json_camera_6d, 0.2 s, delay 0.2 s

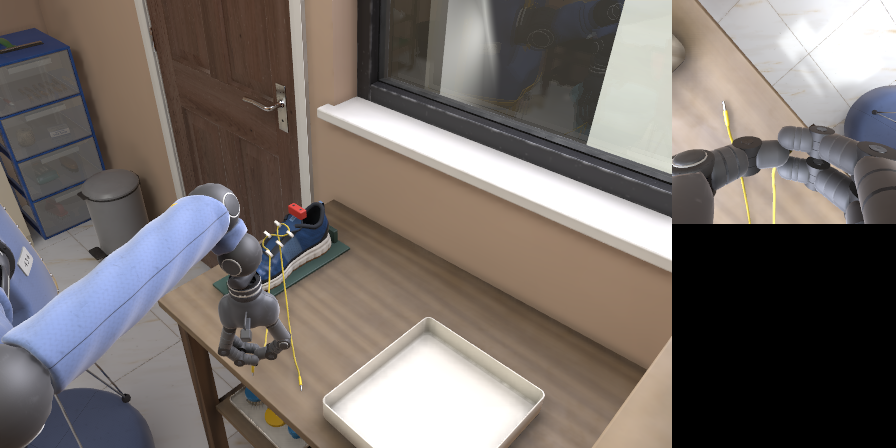R -157 265 1151, 3 81 59, -100 3 1, 0, tips 0 -7 158, 15 4 159, -15 5 160. Base. Camera 961, -2 -81 -59
{"arm": {"position": [-0.157, 0.265, 1.151], "rotation": [0.010, 0.590, -0.807, -0.999, 0.031, 0.010], "gripper": 0.000, "thumb": [0.000, -0.007, 0.158], "index": [0.015, 0.004, 0.159], "middle": [-0.015, 0.005, 0.160]}, "base": [0.000, 0.000, 0.000]}

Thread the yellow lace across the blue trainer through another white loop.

{"arm": {"position": [-0.124, 0.254, 1.136], "rotation": [-0.006, 0.582, -0.813, -0.990, 0.113, 0.088], "gripper": 0.000, "thumb": [0.000, -0.002, 0.155], "index": [0.015, 0.002, 0.158], "middle": [-0.015, 0.000, 0.157]}, "base": [0.000, 0.000, 0.000]}
